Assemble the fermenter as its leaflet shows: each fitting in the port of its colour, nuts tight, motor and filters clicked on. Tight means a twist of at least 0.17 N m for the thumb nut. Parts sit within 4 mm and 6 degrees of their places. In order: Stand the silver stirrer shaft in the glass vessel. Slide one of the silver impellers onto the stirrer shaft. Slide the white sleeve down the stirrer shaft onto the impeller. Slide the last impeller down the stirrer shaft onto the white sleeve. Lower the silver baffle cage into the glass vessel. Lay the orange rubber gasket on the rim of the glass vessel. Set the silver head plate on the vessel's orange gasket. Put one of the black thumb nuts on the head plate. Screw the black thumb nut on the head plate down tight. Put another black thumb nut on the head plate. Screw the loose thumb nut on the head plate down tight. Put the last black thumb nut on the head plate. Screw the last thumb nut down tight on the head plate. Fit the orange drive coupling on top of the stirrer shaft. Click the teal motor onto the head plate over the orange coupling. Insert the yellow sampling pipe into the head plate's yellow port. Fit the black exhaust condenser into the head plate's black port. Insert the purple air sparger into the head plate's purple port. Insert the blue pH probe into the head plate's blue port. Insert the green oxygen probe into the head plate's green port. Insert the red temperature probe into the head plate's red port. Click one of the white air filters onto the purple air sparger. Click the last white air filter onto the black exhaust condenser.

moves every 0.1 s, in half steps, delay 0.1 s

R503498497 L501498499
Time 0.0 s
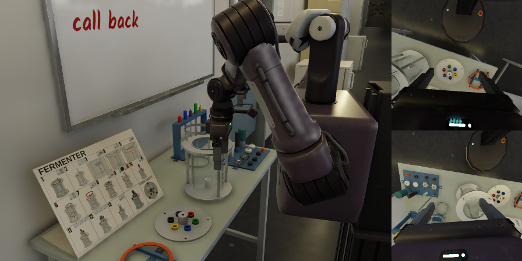C520 R542582557500600500474500403110e614515534 L515603469500600500474500403110e517506394

R503496497 L501496499
R501490499e497492503 L501492496e499492501
R500482497e497482503 L501482496e499482501
R501474496e497474503 L501474499e500474503
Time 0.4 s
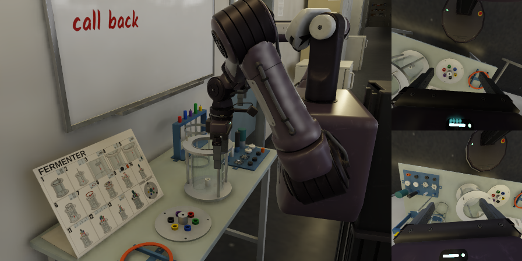C520 R542580557500600500474500403110e614514534 L514601469500600499474500403110e517506394

R503466497e499468501 L501468499e500468503
R503460497e497462500 L503460497e499464501
R503454497e496458499 L503454497e500460500
R500450497e494454497 L500450497e503458500
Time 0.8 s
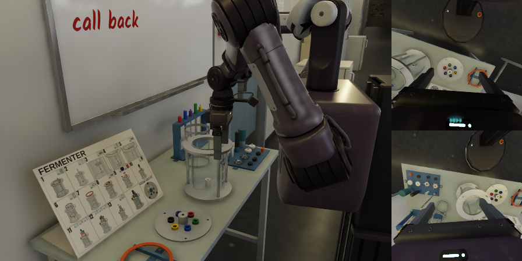C520 R542572557500600500474500403110e614507534 L515594469500600499474500403110e517499394

R500452497e496456499 L500452497e503458500
R503458497e499460501 L503458497e500460503
R503456497e497460500 L503458497e500460503
R501458499e497460503 L503462497e500462503
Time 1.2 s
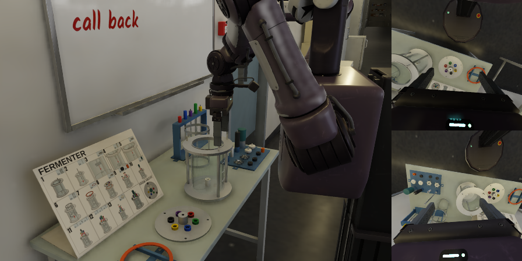C520 R542562557500600500474500403110e613498533 L515583469500600500474500403110e518489393

R500460497e497460503 L501460499e499462501
R501462496e499460501 L500462497e497462503
R501458496e499460501 L501460496e500460503
R503458497e497460503 L503460497e500460503
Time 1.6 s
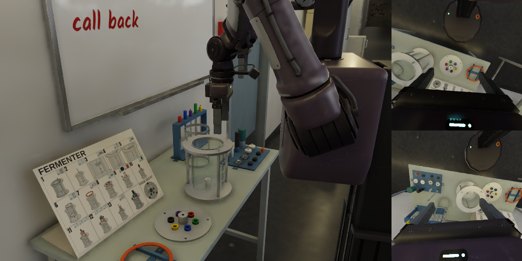C520 R542553557500600500474500403110e613489533 L514575469500600499474500403110e518481393

R503458497e497458500 L503456497e500460503
R503458497e499460501 L503458497e499460501
R501460496e497460503 L501460499e499460504
R500458497e497458503 L501460499e499460504
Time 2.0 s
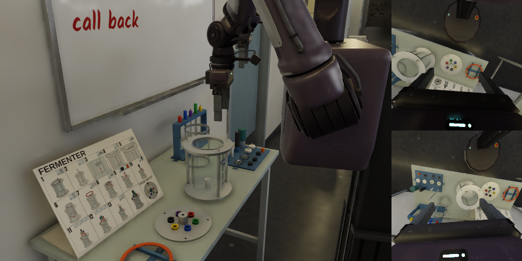C520 R542544557500600500474500403110e613480533 L515565469500600500474500403110e518472393

R501458499e497458503 L501460496e499460501
R503456497e499458501 L501458496e499460501
R501456496e497458500 L503456497e500460503
R501458496e499460501 L503458497e500460503
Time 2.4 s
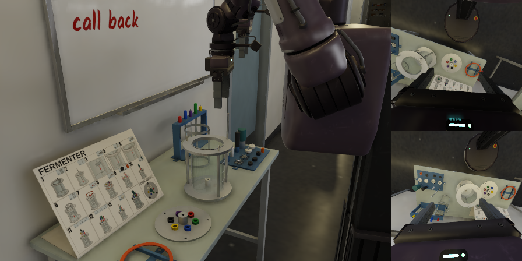C520 R542535557500600500474500403110e613471533 L514556469500600499474500403110e518462393

R503460497e497460503 L501460496e500460503
R503458497e497460503 L500460497e500460503
R503458497e496460502 L501458499e500460503
R501460496e497460500 L503460497e500462503
